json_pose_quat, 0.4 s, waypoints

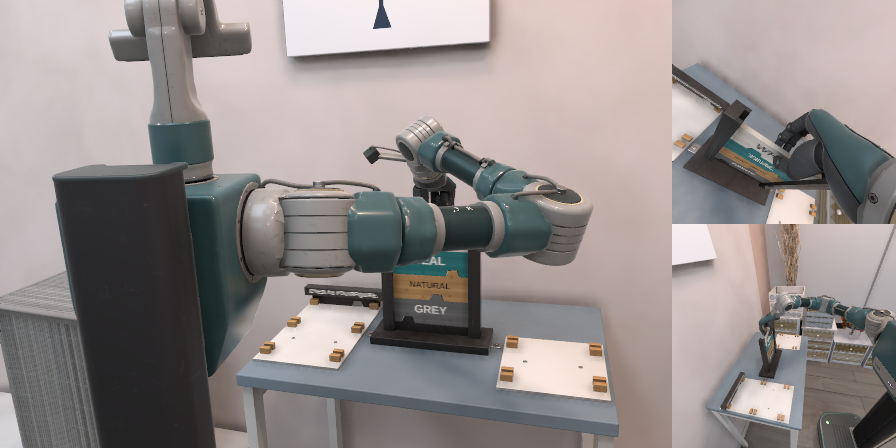R 577 -273 1053, 3 -2 -100, 99 -14 3, 8, tips 15 33 125, 24 56 125, 6 56 126, -10 42 56, -22 41 51. Base. Camera -635 -345 1371, 95 21 -24, 20 -98 -6
{"arm": {"position": [0.577, -0.273, 1.053], "rotation": [0.016, 0.753, 0.657, 0.004], "gripper": 0.008, "thumb": [0.015, 0.033, 0.125], "index": [0.024, 0.056, 0.125], "middle": [0.006, 0.056, 0.126], "ring": [-0.010, 0.042, 0.056], "little": [-0.022, 0.041, 0.051]}, "base": [0.000, 0.000, 0.000]}

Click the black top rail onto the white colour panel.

{"arm": {"position": [0.577, -0.273, 1.065], "gripper": 0.043, "thumb": [0.015, 0.016, 0.125], "index": [0.024, 0.076, 0.125], "middle": [0.006, 0.076, 0.126], "ring": [-0.010, 0.040, 0.061], "little": [-0.021, 0.039, 0.056]}}
